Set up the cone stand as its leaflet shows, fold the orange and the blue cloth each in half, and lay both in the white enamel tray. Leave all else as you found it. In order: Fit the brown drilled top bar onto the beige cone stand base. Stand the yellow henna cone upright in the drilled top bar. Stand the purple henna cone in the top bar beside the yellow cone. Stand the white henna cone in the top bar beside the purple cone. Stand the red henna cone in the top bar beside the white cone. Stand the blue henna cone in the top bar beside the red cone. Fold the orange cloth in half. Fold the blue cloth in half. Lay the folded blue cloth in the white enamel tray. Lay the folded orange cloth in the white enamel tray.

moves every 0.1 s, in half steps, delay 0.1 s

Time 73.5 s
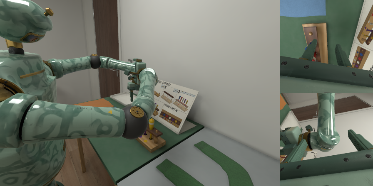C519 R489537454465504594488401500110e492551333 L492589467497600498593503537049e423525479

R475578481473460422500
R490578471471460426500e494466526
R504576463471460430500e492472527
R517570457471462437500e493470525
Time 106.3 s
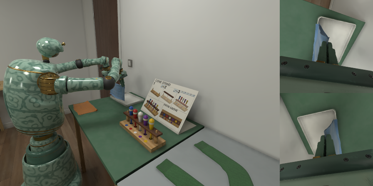C519 R463586539521596518427527438003e447557461 L429585580521596518573473562003e349543591

hold
hold
hold
hold
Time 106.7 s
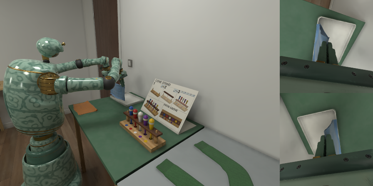C519 R463586539521596518427527438003e447557461 L429585580521596518573473562003e349543591

hold
hold
hold
hold
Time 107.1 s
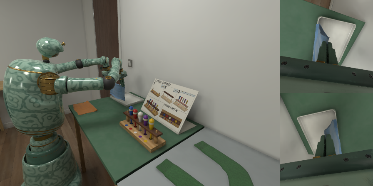C519 R463586539521596518427527438003e447557461 L429585580521596518573473562003e349543591

hold
hold
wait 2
R510516508505500494500 L511516509504500495500
R522536519509500489500 L524534520509500489500
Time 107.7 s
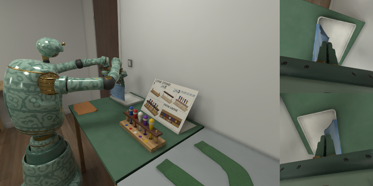C519 R463586539521596518427527438003e447557461 L429585580521596518573473562003e349543591

R534550528511500485500 L534550528511500485500
R540554533513500484500 L539556532513500484500
R539558536515500483500 L540558533515500483500
R541558535515500483500 L541558535515500483500
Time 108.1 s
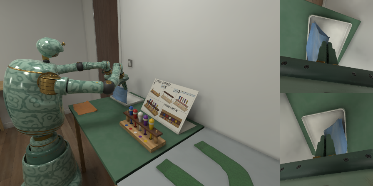C519 R470596545529592525430538440003e446566462 L435595585529592525570462560003e350551591

R541558535514500485500 L541558535513500484500
R542558537514500485500 L541558535513500484500
R540558538513500484500 L541558535513500484500
R539558536513500484500 L543558534511502485500
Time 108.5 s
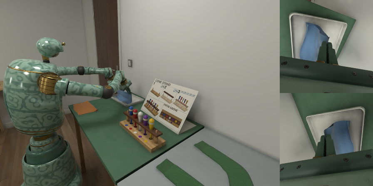C519 R478608552539586533435551444003e443574464 L444608593539586534565449556003e352560589

R538556534513500487500 L540556533511502485500
R539552532511500488500 L538552530511500488500
R533544531509500492500 L534544528509500492500
R529536528 L533536526505500494500
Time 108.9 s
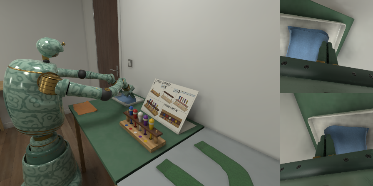C519 R487621559547579540440561448003e439579468 L452620600547579540560439551003e355568584

R526528523503502498500 L527530522
R522522521502500499511 L524522520501500497511
R516510516502500499500 L517508515
R510494510502500499514 L511496509502500499524
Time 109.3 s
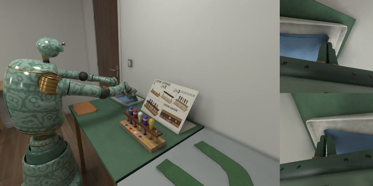C519 R493628565548577542441564450014e434578477 L458627605549577542558436550005e361572577

R510490508 L510490508
R510496508 L510494508
R506496505
hold
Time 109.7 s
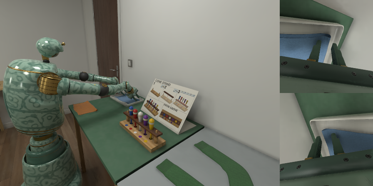C519 R495626566548577542442564450027e431575482 L461626607549577542558436550029e363571574

hold
hold
hold
hold
R499476498 L499476498
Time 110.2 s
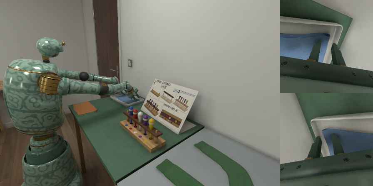C519 R496626567549577542442564450028e431574483 L461626607549576542558436550029e364571574

R496452498 L496452498498500501500
R480432489497500502500 L482434491497500502500
R460430477493500507504 L461432478495500506503e467464551
R437450461491502511500 L437452465491502511500
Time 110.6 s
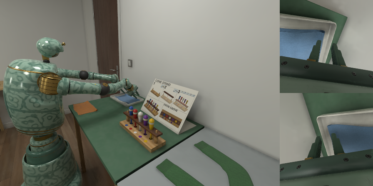C519 R494618566548577541441563450028e434573479 L460617606548577541559437550029e361567578

R419478449489502515503e530516445 L418480455487502516505
R409498441485502517500 L409498449486502519500
R407504442484502519503 L408502447486502519500
R405506444485502520500 L407504445485502520500
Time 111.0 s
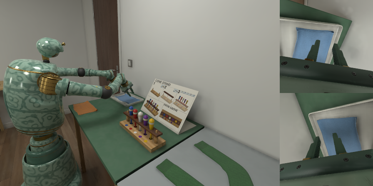C519 R478611557541584534435554446034e441576468 L444611598541585534565447554035e350563590

R405504444485502520500 L408504447485502520505
R404504442484502519500 L408506447485502520500
R404504442484502519505 L407504445485502520500
R405504444484502519500 L407504445485502520500e461478522
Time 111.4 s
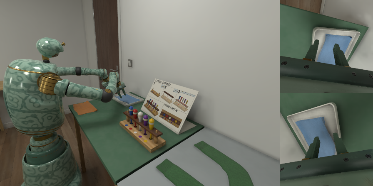C519 R459612545530592525428539443037e443579461 L425612586530592525572461558040e341562597

R405504444485500520500 L407504445486502519505
R404502442485500520500 L407504445486502519500
R404502442484502519505 L407504445485502520500
R404502442484502519500 L408502447485502520500
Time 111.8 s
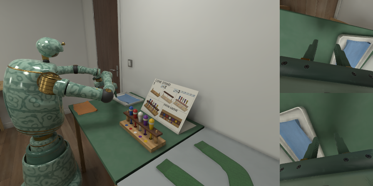C519 R439613533518597515424524440042e445577456 L406612575519597515577476559045e332558601

R404502442485502520500 L408502447485502520505
R405502444485502520500 L408502447485500520500
R409502446484502519503 L412502449485500517500
R426502456486502515500e502490506 L428502459489502515500
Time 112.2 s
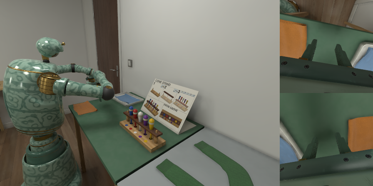C519 R419613521506600505421508440047e447571454 L387613564506600505580493560050e326555604

R450500469491502511500 L452500472491502511500
R474500484 L475500485
L491500494
hold
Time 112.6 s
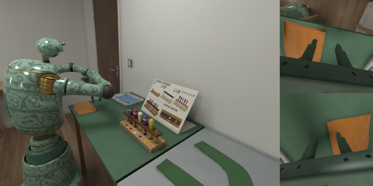C519 R408613514499600499420498440050e448569455 L376613558499600498580502560050e322554605

R497500499
hold
hold
R498516497500500500496 L499516496500500500496
R497534495500500500488 L498534494500500500489
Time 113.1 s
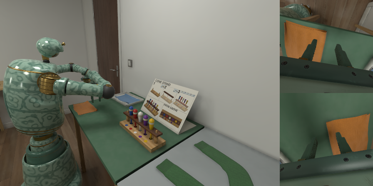C519 R408613514498600498420498440050e448569455 L376613558498600498580503559050e322554605

R495552493 L499552491
R495560493500502500500 L499558491500502500500
R495554493e487550487 L497554492
R498542497 L499542496
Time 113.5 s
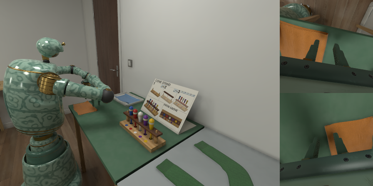C519 R407624513498600498419497441038e446577453 L376623556498600498581503559039e323561604

R499534498 L499532498
R499528498500500500489 L499526498500500500489
R495516496 L495516496
R494504495500500500491 L493506493500500500491
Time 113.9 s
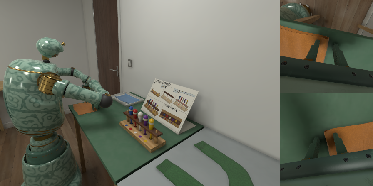C519 R407632513498600498419497441027e444584451 L375631556498600498581503559028e323566604

R491504494 L491504494
R494504495500500500492 L492504496499500498491
R489504491 L490504492
R490504492502500499495 L490504492500500500495
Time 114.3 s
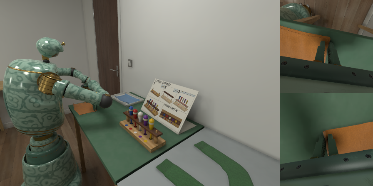C519 R405632512498600498419497441010e444584451 L374631555498600498581503559010e322566604

R489504491500500500495 L486504490501500502495
R489504491 L486504490
R490504492
L492504496498500501500
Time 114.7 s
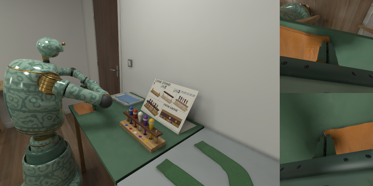C519 R404632511498600499419498441004e444584451 L373631554499600499581502559004e322566604

R495504493498500501490 L492504496498500501490
hold
hold
R500480500 L498480501
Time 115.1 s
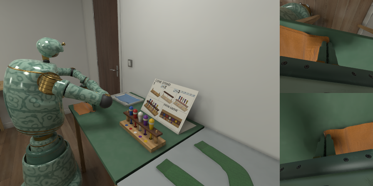C519 R404632510498600499419498441002e444584451 L372631553499600499581501559003e322566604

R504452502 L502454503
R510420508e517442515 L511422509
R514402510 L515402511
R518392512500500500500 L517394515
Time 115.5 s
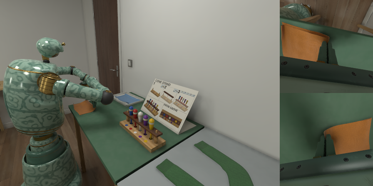C519 R405622511498600498419497441002e446577453 L373622554499600498581502559002e322560605

R523394516 L521396517
R540406523502498496500e508430504 L539406522503498498500
R560422531505498494500e502450503 L559420530507498495500
R582446538508498490500e502474499 L578446536509498492500
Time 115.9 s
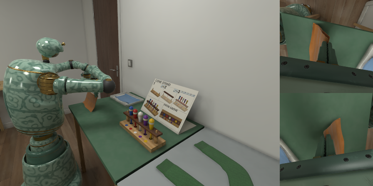C519 R411601515499600499420499441002e449559455 L379600558499600499581501559002e324545604

R595466544509496489500e500494500 L590466540509496489500
R601478547510496486500e499508503 L595478544511496485500
R603482548511496485500e497516509 L597482542511496485500
R603482548513496484500e495522513 L597482542511496485500
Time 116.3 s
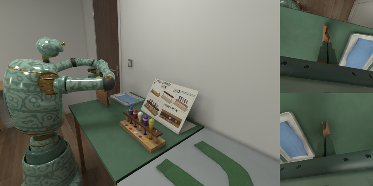C519 R430592524506600505421507439002e449556455 L397591566506600505579492561002e332541600

R603482548511496485500e492522520 L597482542511494485500
R603484548511496485500e488522528 L597482542511494485500
R597484545511496485500e485522532 L592484541511496485500
R578488536510498486500 L573488532510498486500
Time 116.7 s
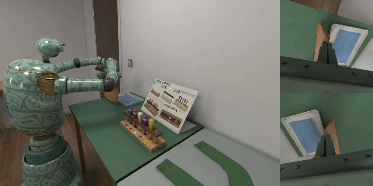C519 R452588534514598513424519437002e447560460 L418587575515598512576481563002e343542595

R553494524508498490500 L552492523508498490500
R528496512 L528496512
hold
hold
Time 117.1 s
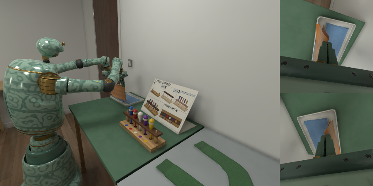C519 R464586540520596518427527437002e445562464 L430585580520596517573473563002e350543590

hold
R500500500
hold
hold
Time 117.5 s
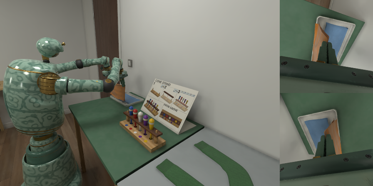C519 R464586540520596518427527437002e445562464 L430585580521596517573473563002e350543590

hold
hold
hold
hold
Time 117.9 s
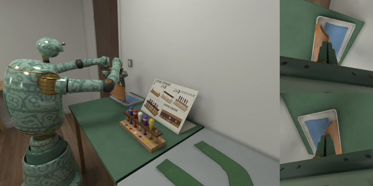C519 R464586540520596518427527437002e445562464 L430585580521596517573473563002e350543590

hold
hold
hold
hold
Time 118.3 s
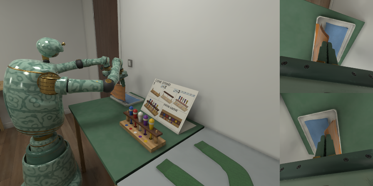C519 R464586540520596518427527437002e445562464 L430585580521596517573473563002e350543590

hold
hold
hold
hold
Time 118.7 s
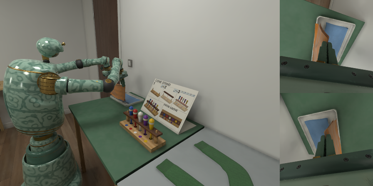C519 R464586540520596518427527437002e445562464 L430585580521596517573473563002e350543590

hold
hold
R511514509504500495500 L511514509505500494500
R522532519509500489500 L522532519509500489500
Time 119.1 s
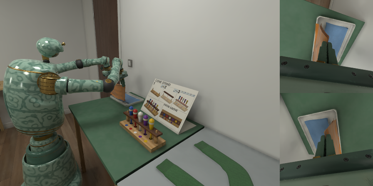C519 R464586540520596518427527437002e445562464 L430585580521596517573473563002e350543590

R531550527511502485500 L531548527513500487500
R537554533515502483500 L536554531513500484500
R538556534515500483500 L540558533515500483500
R538556534515500483500 L540558533513500484500
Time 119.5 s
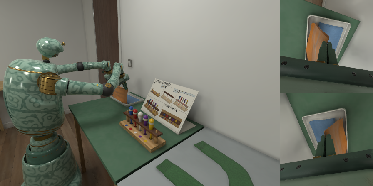C519 R471595545529592525430538440002e443571465 L436595586529592525570462560002e350551591

R540558533513500484500 L540556533513500484500
R540558533514500485500 L540556533513500484500
R538556534514500485500 L539556532513502484500
R538556534513500484500 L539556532513502484500
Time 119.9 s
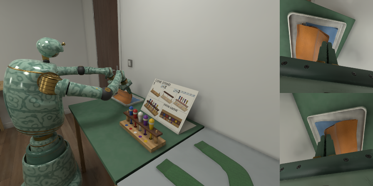C519 R479608553539586533435551444002e440578466 L445607593539586533565449556002e352560589

R537552533513500484500 L539554532511500485500
R536550531511500488500 L538550530511500488500
R532542529509500492500 L532542529508500490500
R528536527 L528534527505500494500
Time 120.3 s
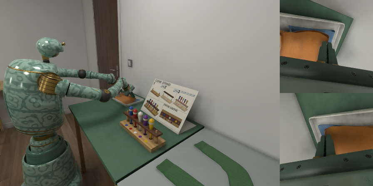C519 R487620560547579540440562449002e437582470 L453619600547579540560439551002e356568584

R526528523503500498500 L525528522
R522522521502500499512 L524522517502500499512
R516508516 L519508514
R510494510502500499514 L511494509499500498526
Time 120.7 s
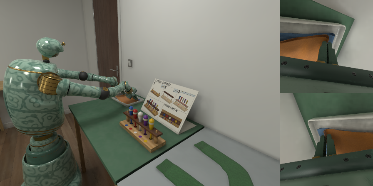C519 R493627565549577541441564450014e433579478 L459626605549577542559436550002e361571577

R509486506 L508488509
R507492507 L507490507
R505492507500500500500 L505492504
hold
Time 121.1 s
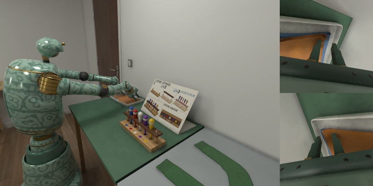C519 R495625567549577542442564450028e431576482 L461625607549577541558436550028e363570574

hold
hold
R498474497 L499474498
R494448495498500501500 L494448495501500502503
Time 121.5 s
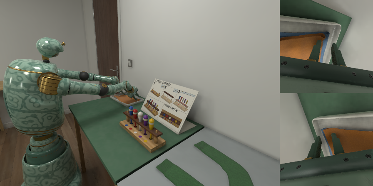C519 R496625567549577542442564450028e430575483 L461624607549577541558436550028e363570574

R480424482495500506500 L477424484497500507500
R462418470489502512509 L461420471489502512507
R445430455485502520500 L442432458483502521500e472456541
R429452447479502526514e520492476 L429454447478502527507e474460533
